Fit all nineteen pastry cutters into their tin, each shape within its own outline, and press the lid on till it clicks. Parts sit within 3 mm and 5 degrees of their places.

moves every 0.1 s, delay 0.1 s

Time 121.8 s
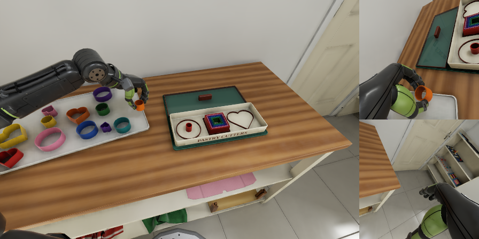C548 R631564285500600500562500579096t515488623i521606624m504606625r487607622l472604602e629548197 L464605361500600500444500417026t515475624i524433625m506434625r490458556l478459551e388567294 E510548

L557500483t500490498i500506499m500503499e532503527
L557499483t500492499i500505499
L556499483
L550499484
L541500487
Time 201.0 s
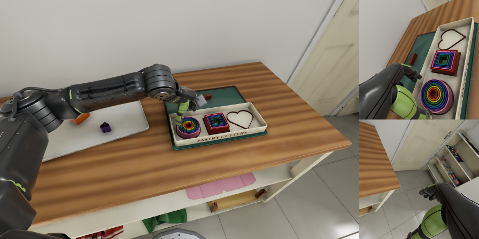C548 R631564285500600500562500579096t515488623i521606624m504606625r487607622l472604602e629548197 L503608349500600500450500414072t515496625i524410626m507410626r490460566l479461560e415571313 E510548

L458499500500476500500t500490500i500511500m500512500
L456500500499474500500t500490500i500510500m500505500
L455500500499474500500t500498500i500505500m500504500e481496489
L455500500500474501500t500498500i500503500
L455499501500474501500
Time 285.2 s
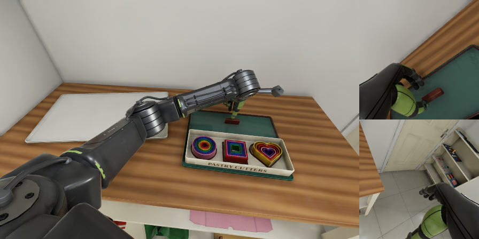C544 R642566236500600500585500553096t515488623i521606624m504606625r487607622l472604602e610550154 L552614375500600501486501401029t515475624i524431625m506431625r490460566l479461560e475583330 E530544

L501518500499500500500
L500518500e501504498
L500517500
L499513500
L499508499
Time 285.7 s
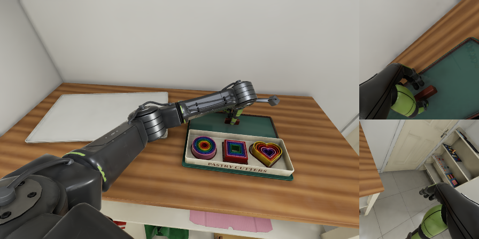C544 R642566236500600500585500553096t515488623i521606624m504606625r487607622l472604602e610550154 L553624376500600500486500401029t515475624i524431625m506431625r490460566l479461560e476585329 E530544

L499504500
Lt500495500i500504500m500505500
hold
L498504500m500505500
Lt500495500i500504500m500505500
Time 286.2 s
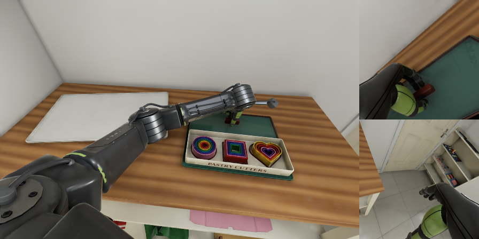C544 R642566236500600500585500553096t515488623i521606624m504606625r487607622l472604602e610550155 L554625376501600500486500401023t515473624i524435625m506436625r490460566l479461560e476586329 E530544

Lt500495500m500505500
Li500504500m500505500
Lt500495500i500504500m500501500
Lt500494499i500504500
Lt500493499i500499500m500500499
Lt501494499i499501500m500503499
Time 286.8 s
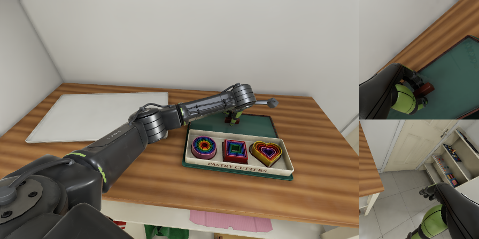C544 R642566236500600500585500553096t515488623i521606624m504606625r487607622l472604602e610550155 L554625376501600500486500401016t515469625i524438626m507438626r490460566l479461560e476586329 E530544

Lt501490497i499504498m500506498r500500498l500499498
Lt501486495i499507498m499508497r500500497l501500497
L498501500t501486496i499507498m499508497l501500497
L498494499r500500497l501500497
L498482500r500500497
L499466500501500500500r500500497l500500498
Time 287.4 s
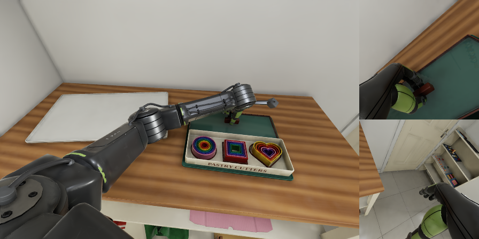C544 R642566236500600500585500553096t515488623i521606624m504606625r487607622l472604602e610550154 L553625376500600499486499401010t515465624i523440625m506441625r490460563l479461556e476586329 E530544

L499461499r500500497l500500498
L499466499
L499477497r500499497l500499498
L498488492
L496496482
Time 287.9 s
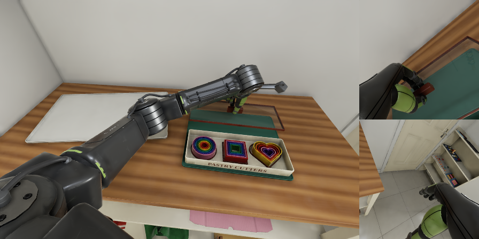C544 R642566236500600500585500553096t515488623i521606624m504606625r487607622l472604602e610550154 L553609375500600500486500401010t515465624i523440625m506441625r491460558l479461553e477579331 E530544

L495498470499500500500r499499499l500499499e494504501
L494499459498500500500
L493500452497500501500
L494502452497500501500r500498499l500499499
L495503456497500501500
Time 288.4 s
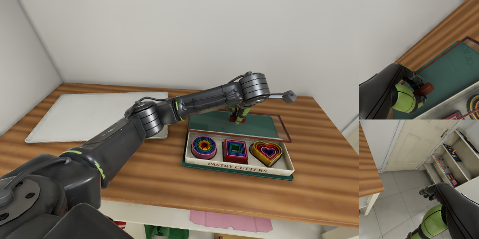C544 R642565236500600500585500553096t515488623i521606624m504606625r487607622l472604602e610550154 L551608357499600498486498401010t515465624i523440625m506441625r490458557l478459551e474583330 E530544

L495504466497499501500
L496503477
L497501488
L498499495
L499499499499501500500
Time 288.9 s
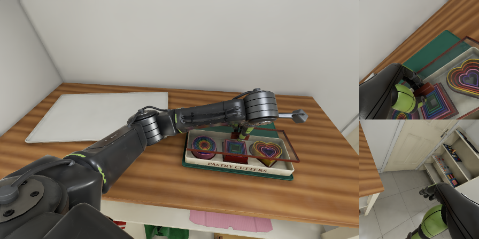C544 R642566236500600500585500553096t515488623i521606624m504606625r487607622l472604602e610550154 L550611341498600495487495401010t515465624i523440625m506441625r490457556l478458551e475588328 E530544

hold
hold
hold
L499500498
L498502496500500499500
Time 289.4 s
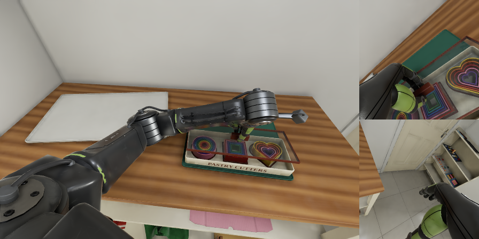C544 R642566236500600500585500553096t515488623i521606624m504606625r487607622l472604602e610550154 L550611341498600494486494401010t515465624i523440625m506441625r490457556l478458551e475588328 E530544

L498504495501500499500e496502500
L497505495501501498500e496502500
L498504495
L498503496
L499502498
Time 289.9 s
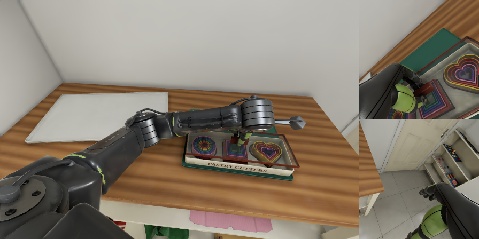C544 R642566236500600500585500553096t515488623i521606624m504606625r487607622l472604602e610550154 L549614339500600495485495401010t515465624i523440625m506441625r490457556l478458551e473590328 E530544

L499502499
L498502500
hold
L497499499
L497499497
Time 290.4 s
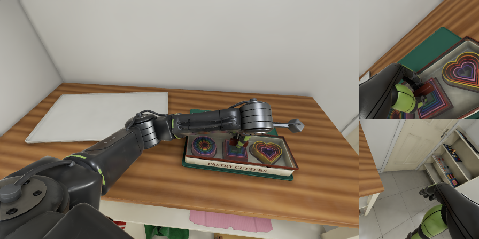C544 R642566236500600500585500553096t515488623i521606624m504606625r487607622l472604602e610550154 L549615339500600495485495401010t515465624i523440625m506441625r490457556l478458551e473591327 E530544

L496499496
L496499497501500500500
L497499498502500499500
L498500497503500499500
L498500497504500499500
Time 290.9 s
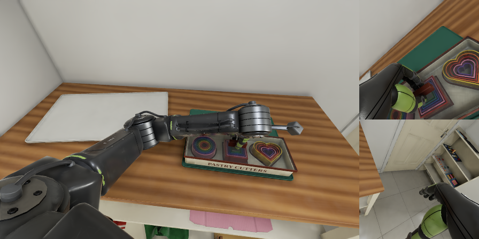C544 R642566236500600500585500553096t515488623i521606624m504606625r487607622l472604602e610550154 L548616337501600497485497401010t515465624i523440625m506440625r490457556l478458551e471591327 E530544

L498500498504500499500
L499501499
L499502499
L499501500
L499501500
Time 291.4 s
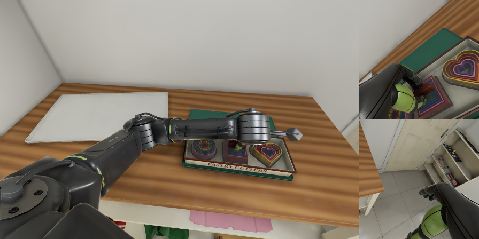C544 R642566236500600500585500553096t515488623i521606624m504606625r487607622l472604602e610550154 L548617337502600502485502401010t515465624i523440625m506440625r490457556l478458551e471592327 E530544

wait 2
L499502500t501482493i499510496m500510495r500500501l500500501
L499504500t502475489i498513495m499513494
L499506500t502474489i498513495
L499508500t503473488i497515494m499515493r500500499
L499510500t503472488l501500499
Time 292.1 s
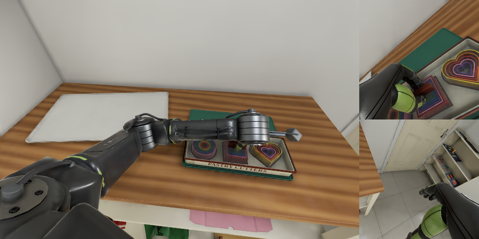C544 R642566236500600500585500553096t515488623i521606624m504606625r487607622l472604602e611550155 L549618338502600502485502401009t514464624i524441625m506441625r490457557l478458552e471593327 E530544

L499512500t503473488
L499515500t504472488i498514495
L499516500t504473488
hold
L499516500
